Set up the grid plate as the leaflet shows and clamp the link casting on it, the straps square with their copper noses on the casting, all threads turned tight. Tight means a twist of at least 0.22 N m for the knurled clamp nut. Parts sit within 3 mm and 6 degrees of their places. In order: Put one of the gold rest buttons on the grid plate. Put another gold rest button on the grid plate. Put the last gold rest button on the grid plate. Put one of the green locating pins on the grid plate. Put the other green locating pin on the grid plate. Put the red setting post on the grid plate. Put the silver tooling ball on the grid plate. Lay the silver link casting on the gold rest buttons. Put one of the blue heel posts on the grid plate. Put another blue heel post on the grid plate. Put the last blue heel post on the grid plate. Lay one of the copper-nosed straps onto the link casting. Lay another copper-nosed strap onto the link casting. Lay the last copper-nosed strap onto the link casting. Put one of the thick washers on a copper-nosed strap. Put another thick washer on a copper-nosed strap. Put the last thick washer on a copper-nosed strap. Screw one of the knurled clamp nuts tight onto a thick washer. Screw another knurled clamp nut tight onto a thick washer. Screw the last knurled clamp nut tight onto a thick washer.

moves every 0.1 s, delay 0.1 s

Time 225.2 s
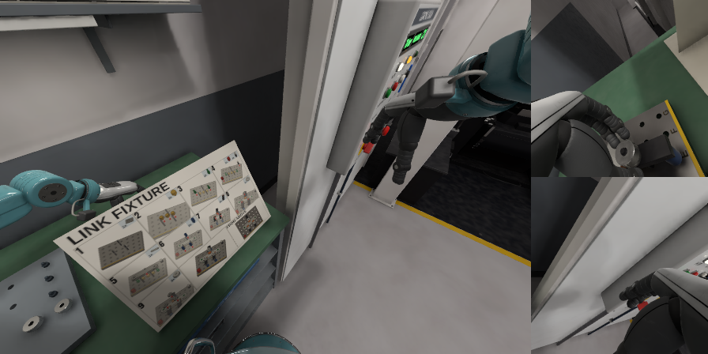C544 R555550315500600500504500600096t515488623i521606624m504606625e614542280 L398617335500600500464500407036t516479624i524427626m506428625e367555246

hold
Lt500497500i500505500m501503500
L500501500500499500500t500491500i500510500m501509500
Lt500499500i500502500m500501500
Lt500489498i499505498m499505498
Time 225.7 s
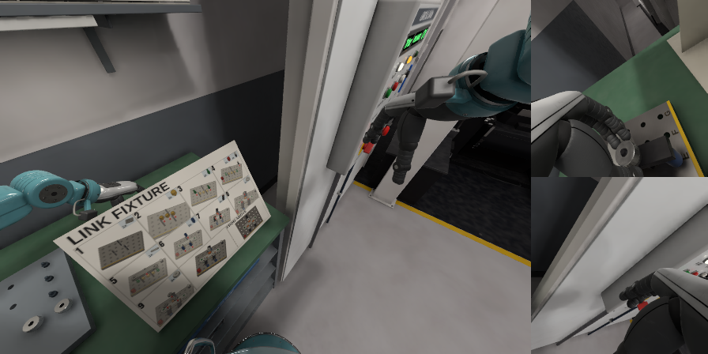C544 R555550315500600500504500600096t515488623i521606624m504606625e614542280 L398618335500600500465500406026t516474624i524434626m507433625e367555246

Lt502478493i498511496m499510496
Lt503466487i498518494m499517493
L500499500501504500500m500514495
L500500500500517500500t503469487
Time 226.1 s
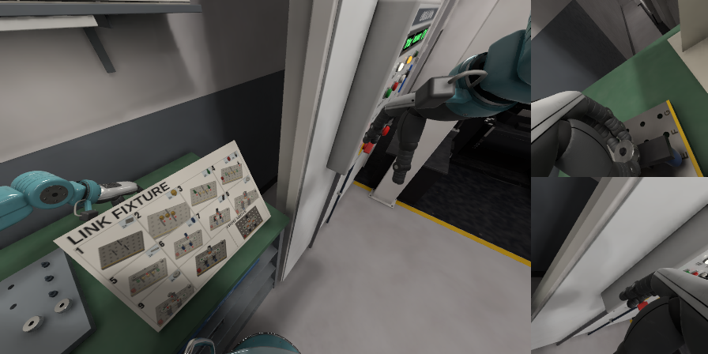C544 R555550315500600500504500600096t515488623i521606624m504606625e614542280 L398618335500600500465500406020t516470624i523435625m506437624e367555246

L500500500500530500500
L500500501500539500500t502472488m499512495
L501500501500545500500t500479493i498512497m499509497
L501500500500549500500t499478492i498513496m500509496
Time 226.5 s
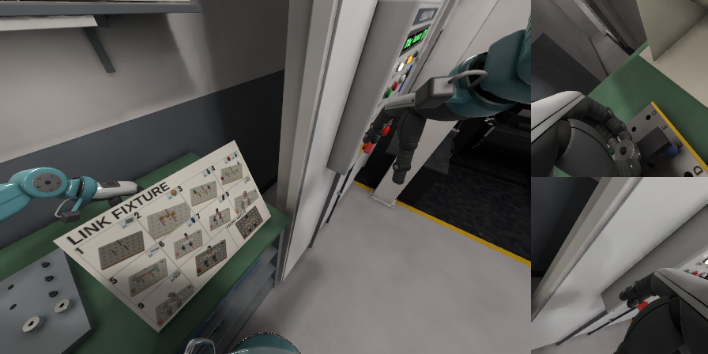C544 R555550315500600500504500600096t515488623i521606624m504606625e614542280 L398618335500600500434500425019t518470624i524435625m506437624e368559249

L501500500500551500500t499474490i497515495m500510496
L502500499500552501500t499471488i497518494m500511495
L502500499500552501500t499470487i497518494m500511495
L501499499499542501500
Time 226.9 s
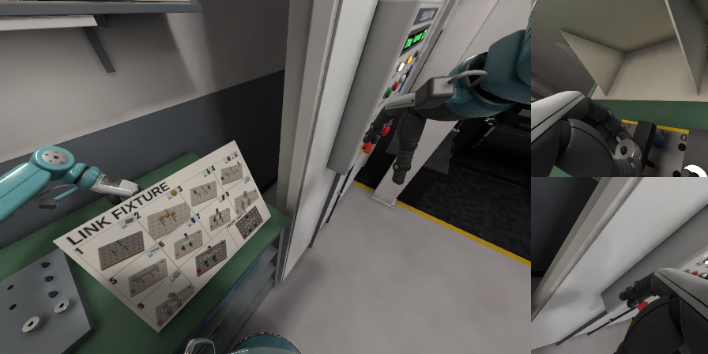C544 R555550315500600500504500600096t515488623i521606624m504606625e614542280 L398618335501600501400501497018t520469624i523435625m505438624e381568270

L501499498499523501500t496470487
hold
hold
Lt493470487
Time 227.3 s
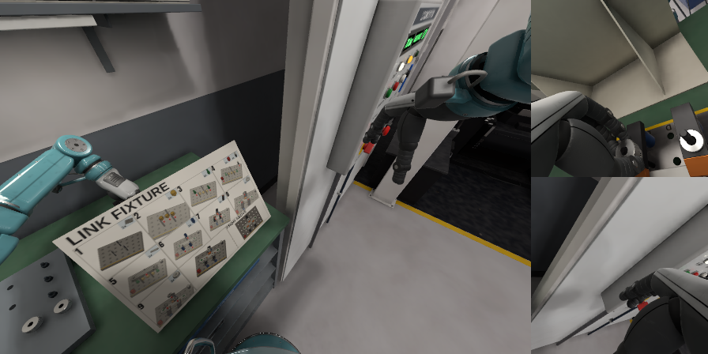C544 R555550315500600500504500600096t515488623i521606624m504606625e614542280 L398618335501600501403501525017t522469624i523435625m505440623e385567276

Le497494500
L500500498t492470487m501508496e495490500
Le495488500
Lt491470487e495488500
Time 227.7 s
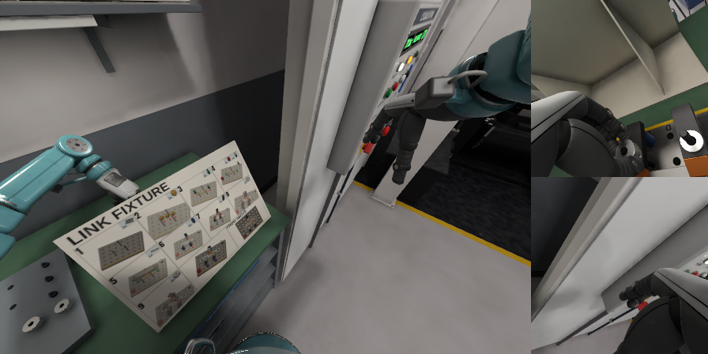C544 R555550315500600500504500600096t515488623i521606624m504606625e614542280 L398618335501600501403501525017t521470624i523435625m505439623e384564276

Le495488500
Le496488500
Lt491470487e497488501
hold
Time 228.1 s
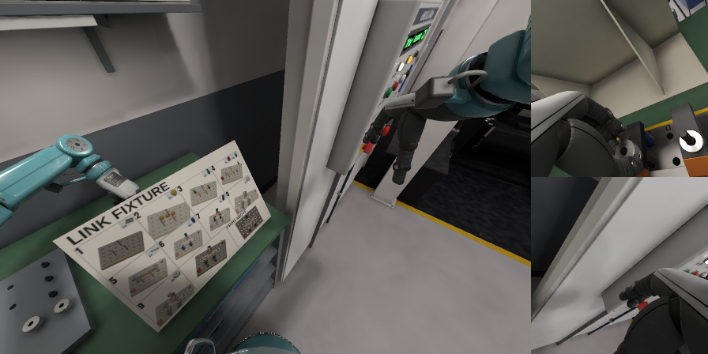C544 R555550315500600500504500600096t515488623i521606624m504606625e614542280 L398618335501600500403501525018t520470624i523435625m505439624e382560276

hold
Lt490470486
hold
hold
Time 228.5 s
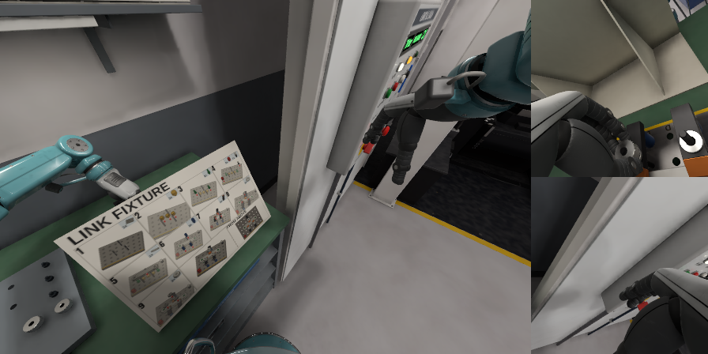C544 R555551315500600500504500600096t515488623i521606624m504606625e614542280 L398618335501600500403501525018t519470624i523435625m505438624e382559276

L500500499500499501500t496483494i499509497m500506498
L500500499500497501500t501498500i500501500m500501500
L500500499500493501500t502500500i500499500m500499500
L500500499500487501500t502501500i500498500
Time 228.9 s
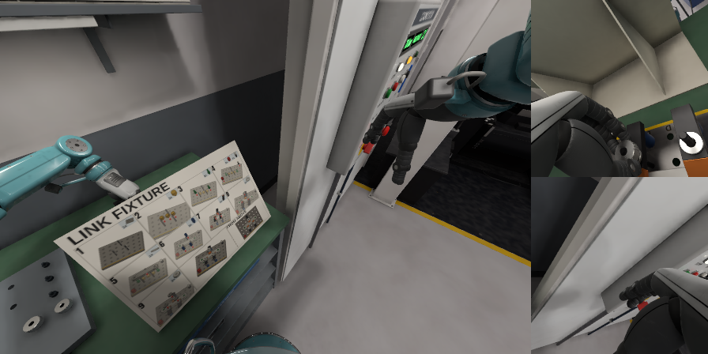C544 R555550315500600500504500600096t515488623i521606624m504606625e614542280 L398618335501600501403500523020t517471624i523435625m505438624e381559276

L499500499500473500500t501501500i500498500m500498500e482493476
L499500499500460500500t501501500i500497500m500497500
L499500498500454500500t499506500i500494500m500492500
L500500499500453499500t498506500m501491501
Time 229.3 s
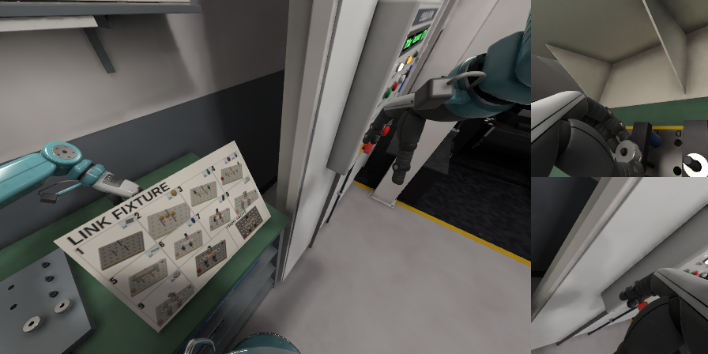C544 R555551315500600500504500600096t515488623i521606624m504606625e614542280 L398618335499600500401499486025t519473624i523432625m505435624e375556266

L499500500500453499500t497505500i500497500m501494501
L499500500501454500500t497502500m501498501
L500500500501458500500t498500500
L501499499501464499500
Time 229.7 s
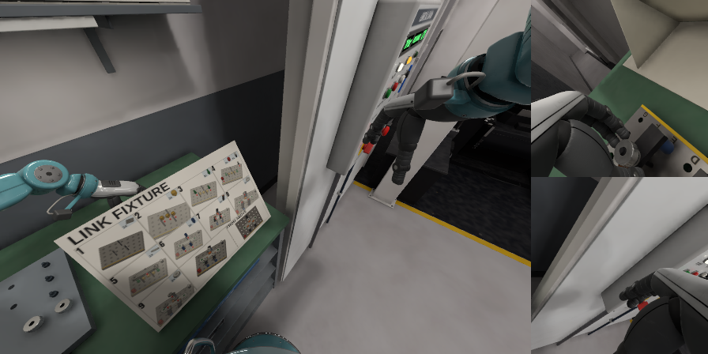C544 R555551315500600500504500600096t515488623i521606624m504606625e614542280 L398618335499600499432499427037t516479624i523428625m506427625e368551252

L500499500501469499500
L500500500501481499500
hold
L500500500500499500500
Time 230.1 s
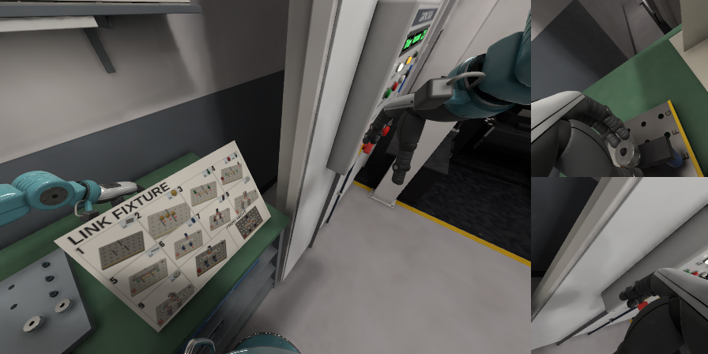C544 R555551315500600500504500600096t515488623i521606624m504606625e614542280 L398618335500600500468500405036t515479624i523428625m506427625e366548247

hold
hold
Lt500497500i500503500m500503500
L500500501500502500500t500491500i500509500m500509500
L500500501499514500500t500497500i500502500m500501500
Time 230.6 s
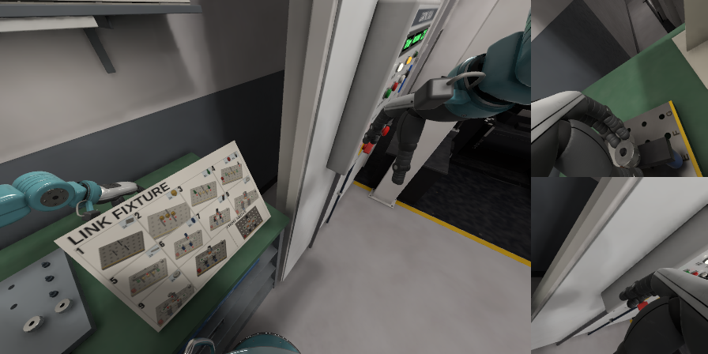C544 R555551315500600500504500600096t515488623i521606624m504606625e614542280 L398618335500600500469500405035t515478624i523428625m506428625e366548247

L500500500499526501500t501487497i500506499m500506498
L500500500500533500500t500498500i500501500m500504500
L500500501500539500500t500502500i501500500
L500500501500544500500t499497500i500502500m500501500
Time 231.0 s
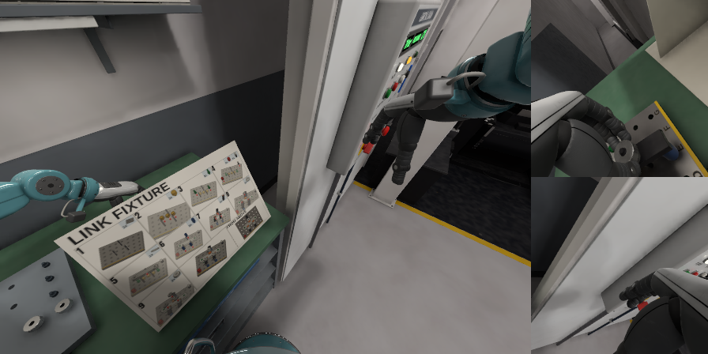C544 R555551315500600500504500600096t515488623i521606624m504606625e614542280 L398618335499600499441499419022t516471624i524433625m506434625e367550250

L501500500500549500500t501482495i499509498m500505497e514513534
L501500500500552500500t502470489i498515495m499512494
L501500501500555500500t503470487i498516494m499514493
L502500500500555500500t500469487i497518494m500515494
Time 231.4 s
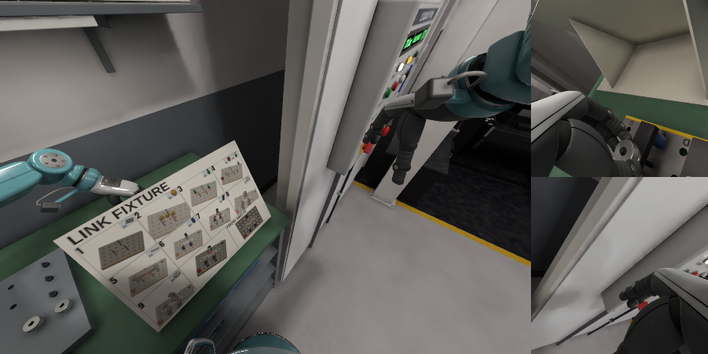C544 R555550315500600500504500600096t515488623i521606624m504606625e614542280 L398618335500600500403500475019t519469624i524434625m506436624e373555263

L502499499500556501500t495470487m500512495
L501499499500556501500t492471487e539497546
L500499500499544501500t489471487m500512495
L500499500499522502500t486472487i499516494
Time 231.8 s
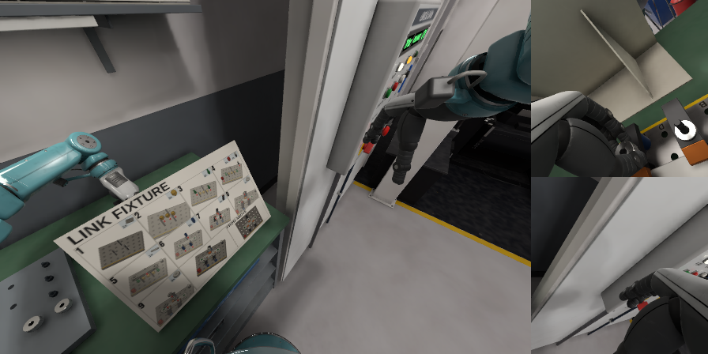C544 R555550315500600500504500600096t515488623i521606624m504606625e614542280 L398618334501600500419501559012t528466622i522438625m504439624e390558286

Lt492474488i499514495
hold
L501499503501501501500t492477490i499512496
hold
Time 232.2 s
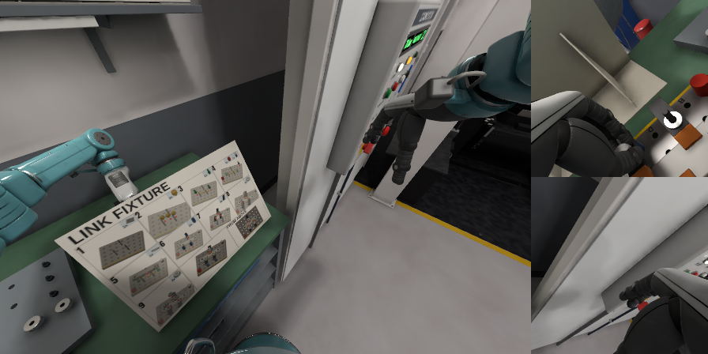C544 R555550315500600500504500600096t515488623i521606624m504606625e614542280 L398618334501600499426501567007t530461621i523440624m505439624e391558287

Lt490481492i499511496m501510495
Lt491485495i498509497m501508496
Lt489498500i499501499m501501499
Lt487512503i500492501m501493501
Lt487517503i501490501m501490501
Lt485518502i501490501m501491501
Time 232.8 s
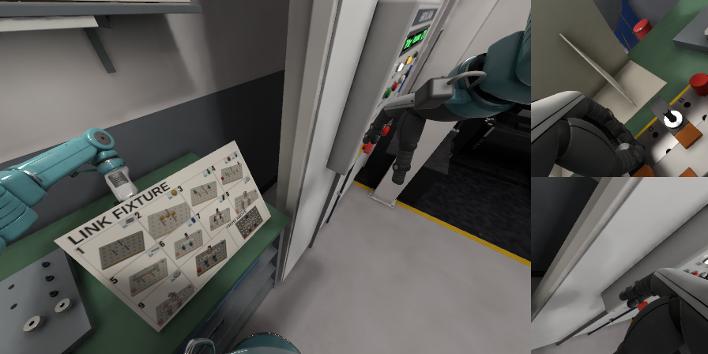C544 R555550315500600500504500600096t515488623i521606624m504606625e614542280 L398618334501600499426501568012t529463622i523437625m506436624e391557287

L501500502t487513500i500495500
Lt494505500m500499500
Lt500499500
L499497500
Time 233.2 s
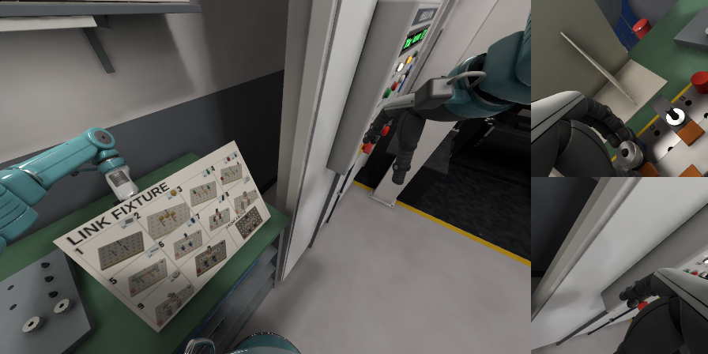C544 R555551315500600500504500600096t515488623i521606624m504606625e614542280 L399618335500600500427500568039t513482624i524428625m507427625e391557287

L500490500
L500482500
L499475500
L499478500
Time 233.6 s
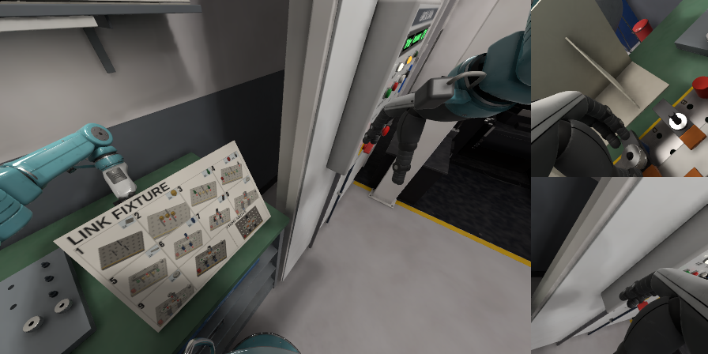C544 R555550315500600500504500600096t515488623i521606624m504606625e614542280 L398612335500600500427500568036t515479624i524428625m506428625e390555286

L500489500
hold
hold
B499501501
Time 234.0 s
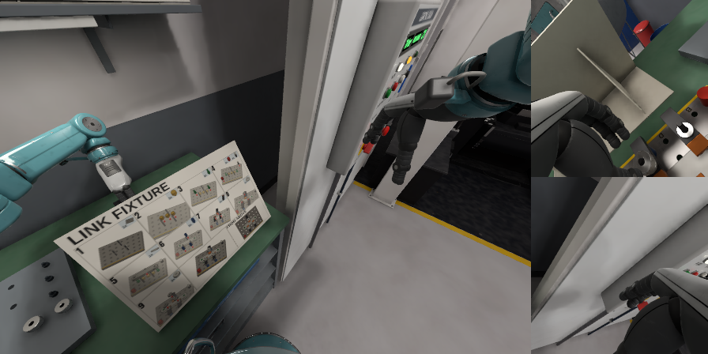C544 R555550315500600500504500600096t515488623i521606624m504606625e614542280 L398608335500600500427500568036t515479624i524428625m506428625e389553286

B493506508
B483515518
B476521526
B477520525
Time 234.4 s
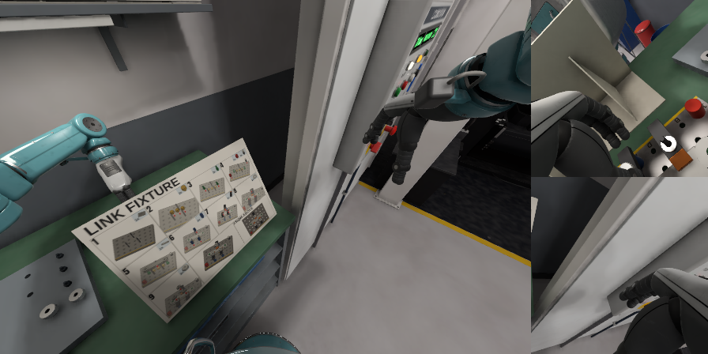C544 R555551315500600500503500600096t515488623i521606624m504606625e614542280 L398608335500600500427500568036t515479624i524428625m506428625e389553286

B486512515
hold
hold
hold
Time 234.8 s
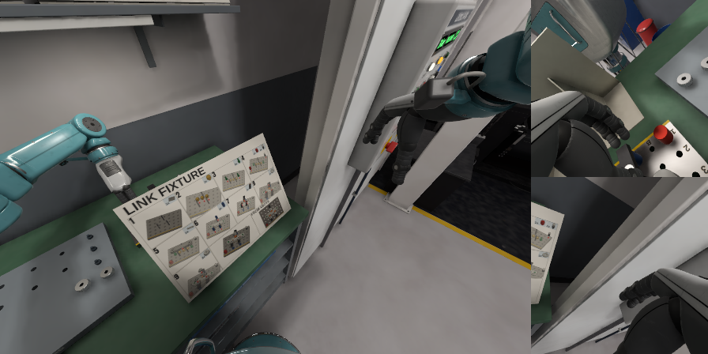C544 R555551315500600500504500600096t515488623i521606624m504606625e614542280 L398608335500600500427500568036t515479624i524428625m506428625e389554286

hold
hold
hold
hold
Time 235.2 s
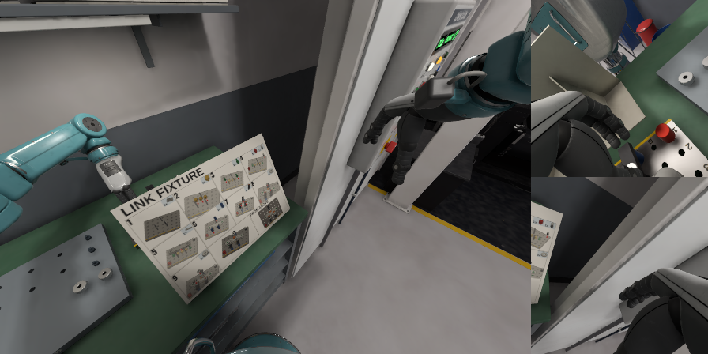C544 R555550315500600500504500600096t515488623i521606624m504606625e614542280 L398608335500600500427500568036t515479624i524428625m506428625e389554286

hold
L497503487500499500500t500501500i500499500m500499500
L496506473500498500500
L493511460500497500500i500499500
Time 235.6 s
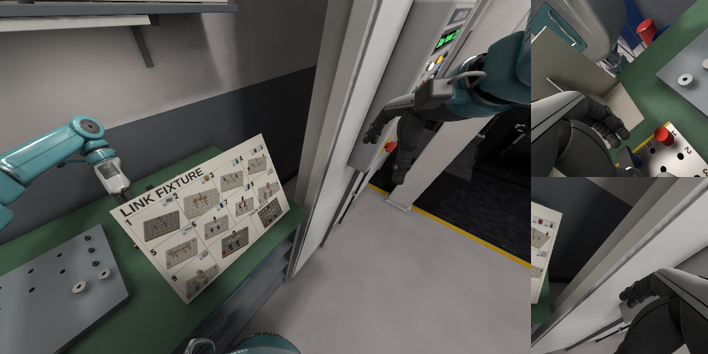C544 R555551315500600500504500600096t515488623i521606624m504606625e614542280 L397609329499600500426500567037t515479624i524427625m506427625e384554280

L492515452500496499500
L492518448500496499500
L492519448500496499500
L492520449500496499500
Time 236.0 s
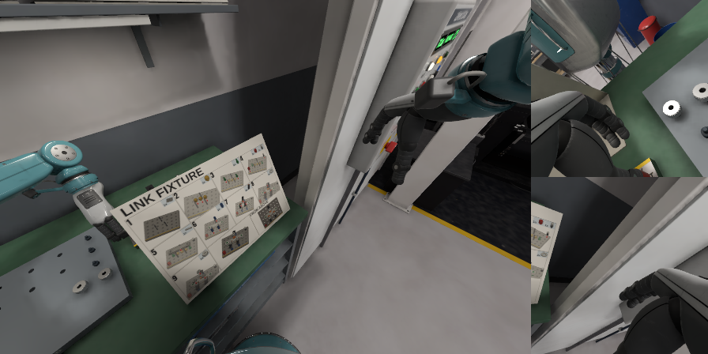C544 R555550315500600500504500600096t515488623i521606624m504606625e614542280 L395615312499600501423499563038t515480624i524427625m506427625e373554265

L492520451499496500500
L494517460
L496514472500498499500
L498508485500499499500
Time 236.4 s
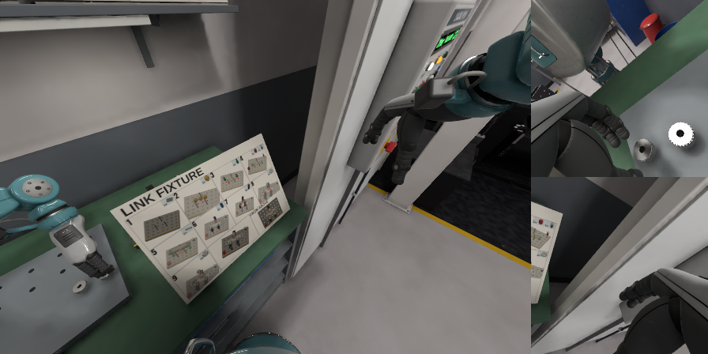C544 R555550315500600500504500600096t515488623i521606624m504606625e614542280 L392623293499600500420499560038t515480624i524427625m506427625e366549248

L499503495
hold
hold
L501506501t501500500
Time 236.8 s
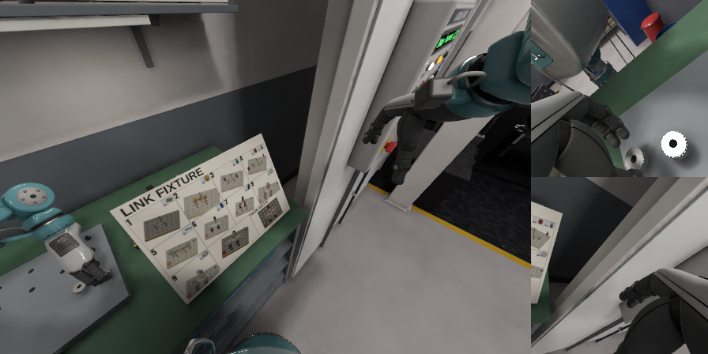C544 R555550315500600500504500600096t515488623i521606624m504606625e614542280 L391625291500600500419500559038t515480624i524427625m506427625e366548245

L501512501t501495500i500502500m500502500
L501514501t500499500i500501500m500501500
L500512500t500496500i500502500m500502500
L500507500t500502500i500499500m500499500
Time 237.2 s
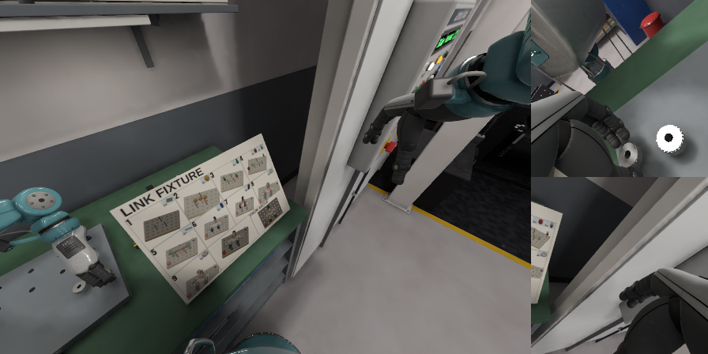C544 R555550315500600500504500600096t515488623i521606624m504606625e614542280 L392629291500600500419500559034t515477624i524428625m506428625e366550247

hold
Lt500502500i500499500m500499500
hold
Lt500497500i500502500m500502500
Lt500495500i500504500m500505500
Li500504500
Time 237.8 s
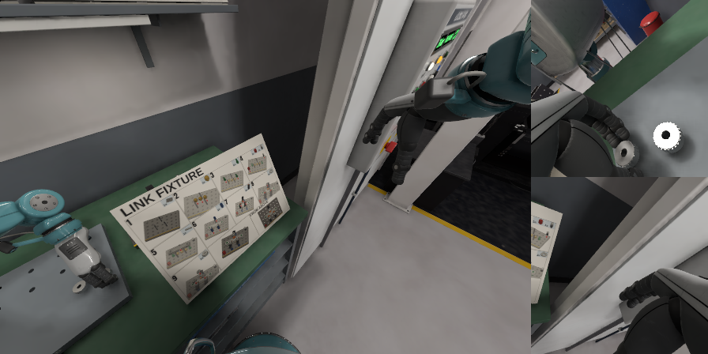C544 R555550315500600500504500600096t515488623i521606624m504606625e614542280 L392630291500600500419500559036t515478624i524428625m506428625e366551247

Lt500496500i500504500m500505500
Lt500496500i500504500m500505500
Li500504500m500505500
Lt500501500i500504500m500505500
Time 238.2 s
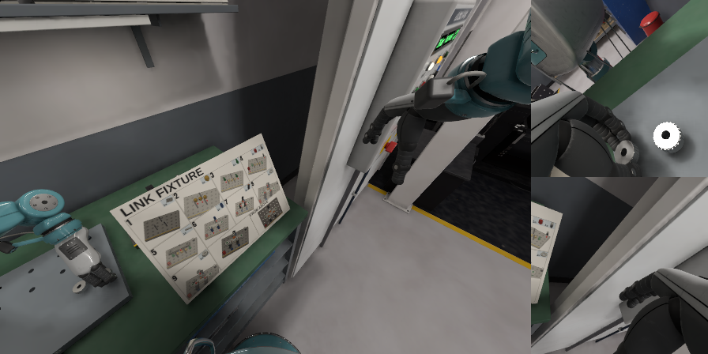C544 R555550315500600500504500600096t515488623i521606624m504606625e614542280 L392630291500600500419500559025t515473624i524433625m506434625e366551247

Lt500499500i500501500m500501500
Lt500495499m500501499
Lt501489497i500502499m500502498
L500499500t501488497i499504499m500504498
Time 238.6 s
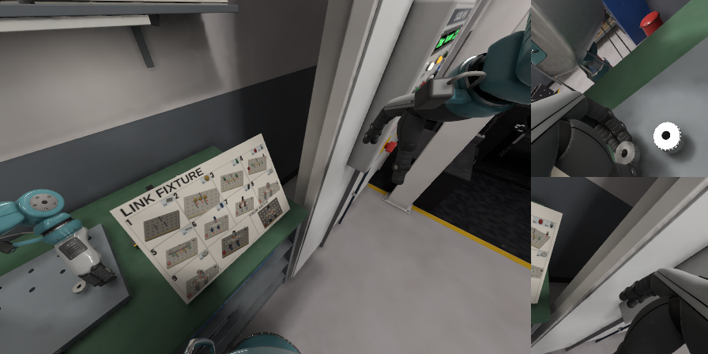C544 R555550315500600500504500600096t515488623i521606624m504606625e614542280 L392630291500600500419500559023t515473624i524435625m506435625e366551247

L500494500m500505498
L500487500t500493499
L501476502500499500500t500494499i500504499m500504499
L501467505500496500500
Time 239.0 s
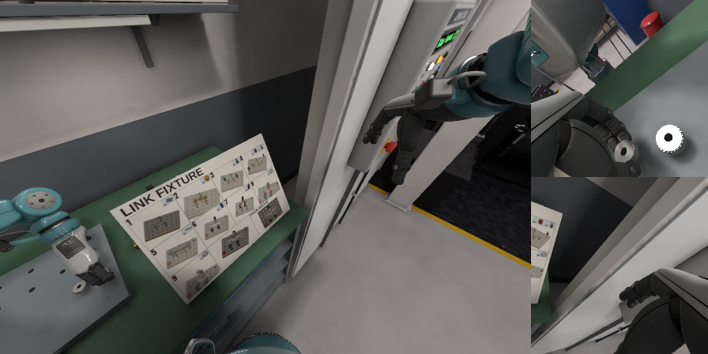C544 R555550315500600500504500600096t515488623i521606624m504606625e614542280 L392628291500600500419500559021t515471624i524435625m507435625e366550246

L503466513500491500500
L506469521500485500500t501492498
L507477526499482500500t501491498i499504499m499505498
L507485527500482500500t501490497
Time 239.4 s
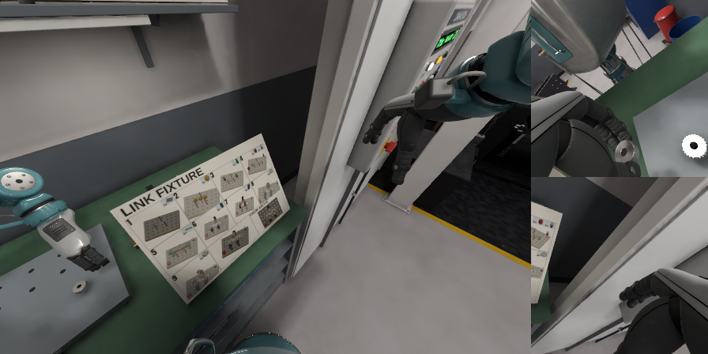C544 R555550315500600500504500600096t515488623i521606624m504606625e614542280 L393614296500600500413500548021t515472624i524435625m507435625e366546245

L507491526500482499500
L507493526500481499500t501490498i499505499m500506499
L507495526500481500500t501490498e502500509
L507497527501482500500
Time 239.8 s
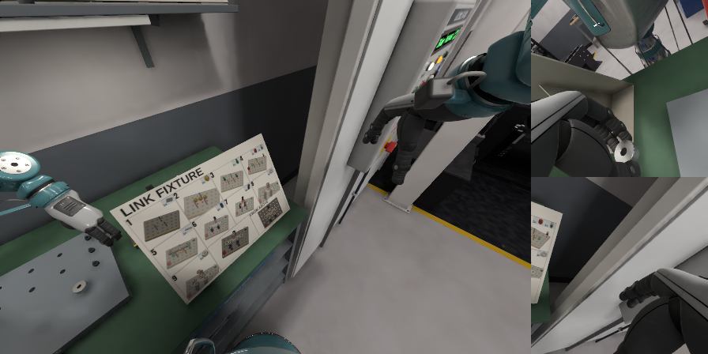C544 R555550315500600500504500600096t515488623i521606624m504606625e614542280 L396609309500600499402501520021t515471624i524435625m506436626e367548250

L506498527501482500500
L506499526500482500500
L506498526500482500500
L507498526501482500500
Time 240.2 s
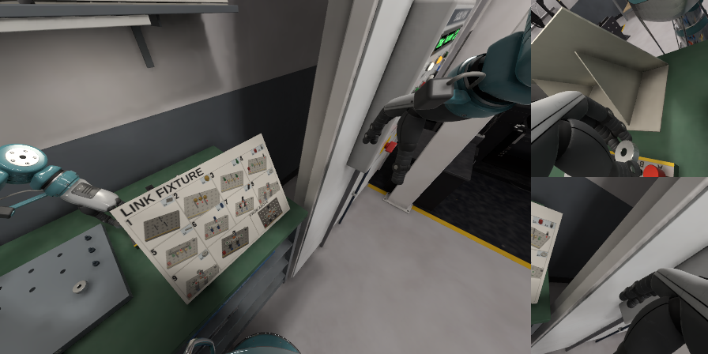C544 R555551315500600500504500600096t515488623i521606624m504606625e614542280 L399608319500600499400500496021t515471624i524435625m506436626e368549253

L507498526501481500500
L507499526500481500500
L507501526500482500500
L507502524501483500500
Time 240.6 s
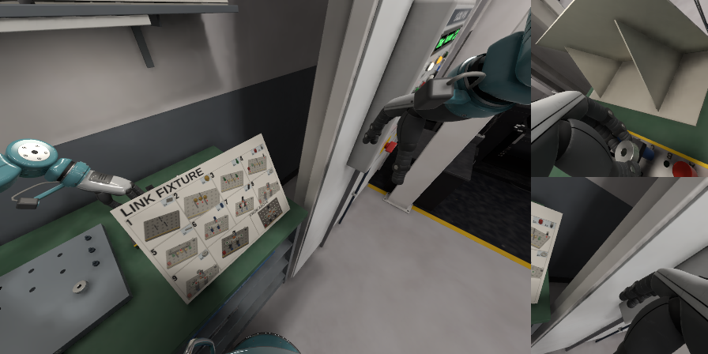C544 R555551315500600500504500600096t515488623i521606624m504606625e614542280 L402608331500600499406500466021t515471624i524435625m506436626e370551258

L505506518501487501500
L503509512500492501500
L501507506500496500500
hold
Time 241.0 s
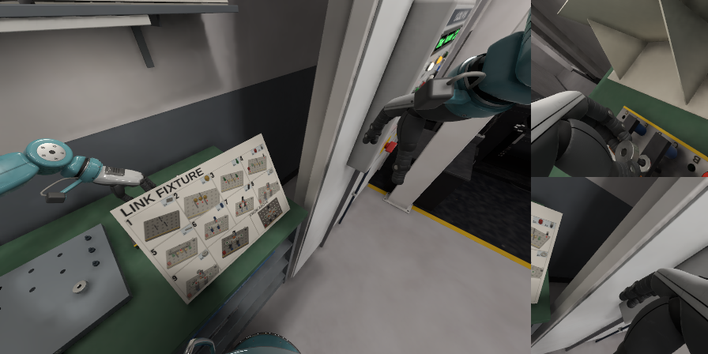C544 R555551315500600500504500600096t515488623i521606624m504606625e614542280 L404611338500600499413500451021t515471624i524435625m506436626e371553260

L500500500
hold
hold
L500502500
L500505501
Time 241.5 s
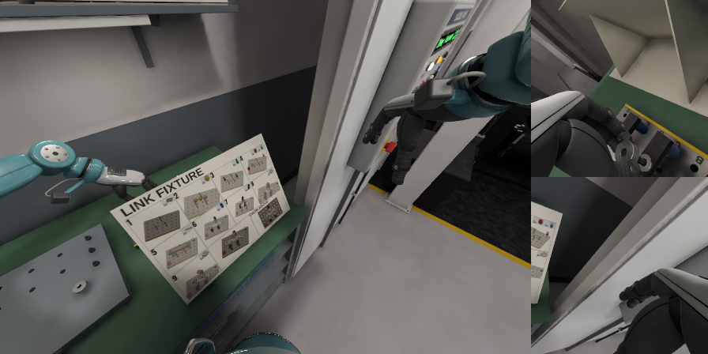C544 R555551315500600500504500600096t515488623i521606624m504606625e614542280 L404611338500600500413500451021t515471624i524435625m506436626e371553260

L500507501
L501507500
L501510499
L501512499
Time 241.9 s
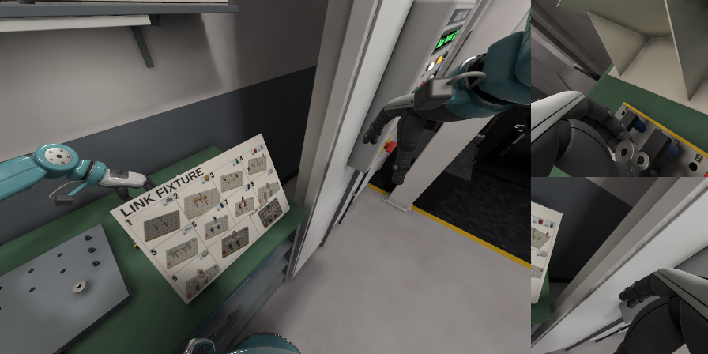C544 R555551315500600500504500600096t515488623i521606624m504606625e614542280 L404613339500600500413500451021t515471624i524435625m506436626e371553261

L500508500
L500503500
hold
hold
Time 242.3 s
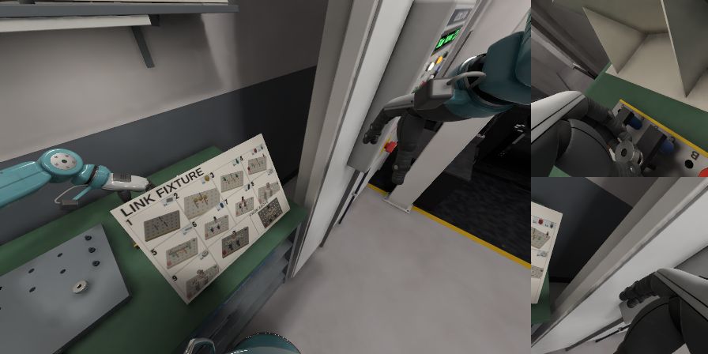C544 R555551315500600500504500600096t515488623i521606624m504606625e614542280 L404617339500600500413500451021t515472624i524436625m506437626e371555261

L501501500500518500500
L501500500500536500500e516507529
L501501500500544500500
L501500500500545501500
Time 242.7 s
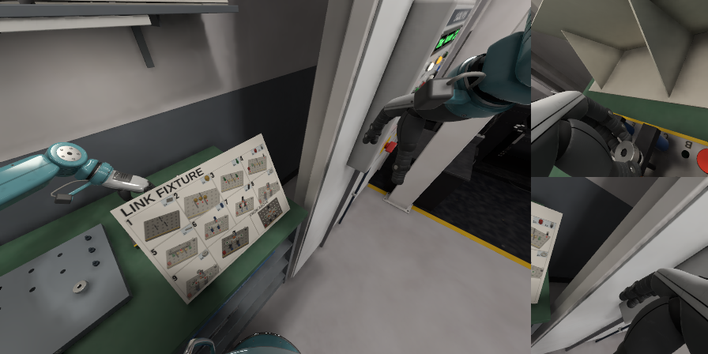C544 R555551315500600500504500600096t515488623i521606624m504606625e614542280 L404617338500600500402500481021t516472625i524436625m506437626e375556266

L500500500500545501500
L500500500499545501500
L500500500499545501500
L500500500500542501500
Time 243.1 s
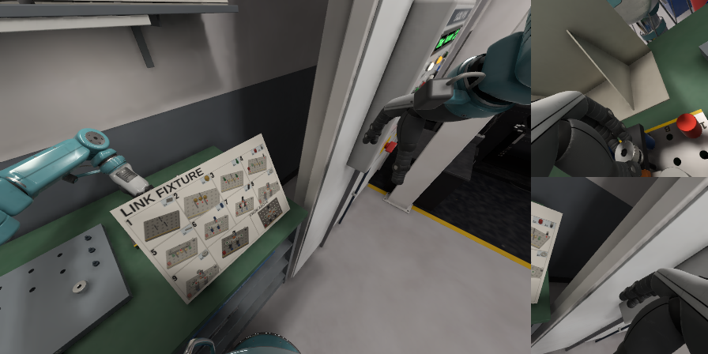C544 R555551315500600500504500600096t515488623i521606624m504606625e614542280 L404617338500600500411500545021t516472625i524436625m506437626e387558282

L500500500500527501500
hold
hold
hold
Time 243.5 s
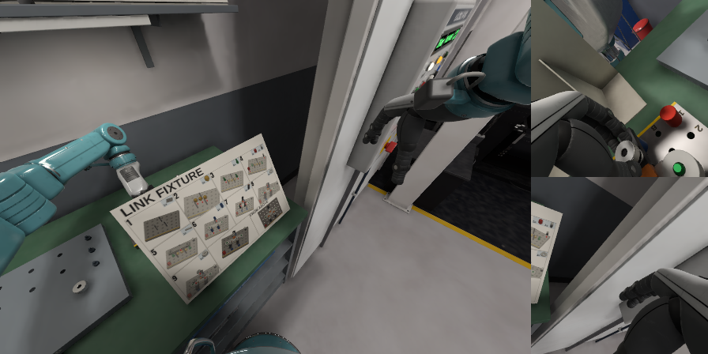C544 R555551315500600500504500600096t515488623i521606624m504606625e614542280 L404617339500600500429500571021t516472625i524436625m506437626e396558291

L504500496t499492498i499503499m500504498e493497497
L508500493t500497499i500501499m500501499
L512500495499499499500t500499499i500499500m500499500
L516500499499498499500t500497499i501496501m500496501
